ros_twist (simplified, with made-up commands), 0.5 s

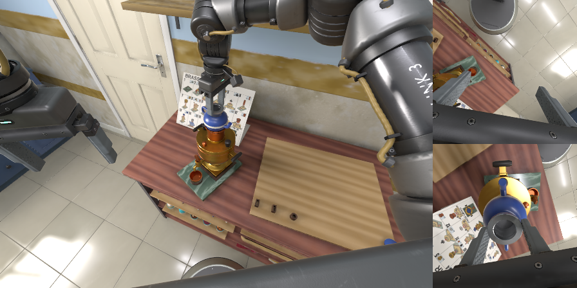R 601 -72 1170, 0 0 -100, -73 68 0, 54. L 325 208 1301, 0 0 -100, 0 100 0, 110. Camera 127 -10 1540, 64 -9 -77, -13 -99 0

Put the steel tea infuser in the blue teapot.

right_twist: {linear: {x: 0.000, y: -0.002, z: -0.024}, angular: {x: 0.00, y: 0.00, z: 0.00}}
right_gripper: {position: 0.050}
left_twist: {linear: {x: 0.000, y: 0.000, z: 0.000}, angular: {x: 0.00, y: 0.00, z: 0.00}}
left_gripper: {position: 0.110}
